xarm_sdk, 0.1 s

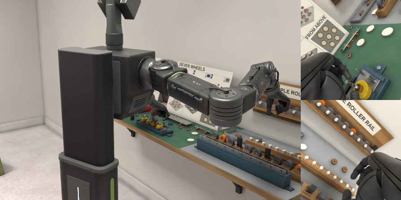R 330 -532 224, 0 0 -100, 91 -42 0, 12, tips 14 22 91, 14 57 92, 6 36 62, -8 34 55, -18 33 50. L 440 40 59, 2 -1 -100, -77 64 -3, 14, tips 14 -20 91, 15 -55 91, 5 -37 57, -9 -35 51, -18 -34 46. Base. Camera -1005 -880 640, 80 54 -27, 56 -83 1
right.set_servo_cartesian([330.2, -532.2, 223.6, 180.0, 0.3, 64.9])
right.set_gripper_position(130)
right.move_thumb(13.9, 21.6, 90.9)
right.move_index(14.2, 56.6, 92.0)
right.move_middle(5.6, 36.3, 62.2)
right.move_ring(-8.3, 33.6, 55.4)
right.move_little(-17.9, 32.7, 49.8)
left.set_servo_cartesian([439.9, 40.1, 58.5, -178.5, 0.1, -129.7])
left.set_gripper_position(144)
left.move_thumb(13.5, -20.0, 90.6)
left.move_index(14.7, -55.2, 91.4)
left.move_middle(5.4, -37.2, 56.8)
left.move_ring(-8.8, -34.6, 50.7)
left.move_little(-18.4, -34.0, 45.8)
base.move(0.0, 0.0, 0.0)

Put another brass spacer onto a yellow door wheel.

right.set_servo_cartesian([330.2, -532.4, 223.4, 180.0, 0.2, 64.9])
right.move_index(14.1, 56.6, 92.0)
right.move_middle(5.6, 36.4, 61.7)
right.move_ring(-8.4, 33.6, 55.5)
right.move_little(-17.3, 32.4, 49.6)
left.set_servo_cartesian([439.2, 39.6, 91.0, -179.9, -0.1, -129.7])
left.set_gripper_position(134)
left.move_thumb(14.5, -22.0, 90.6)
left.move_index(14.3, -56.7, 91.2)
left.move_middle(5.4, -37.5, 60.6)
left.move_ring(-7.9, -32.9, 52.9)
left.move_little(-18.5, -33.3, 48.0)
base.move(0.0, 0.1, 0.0)
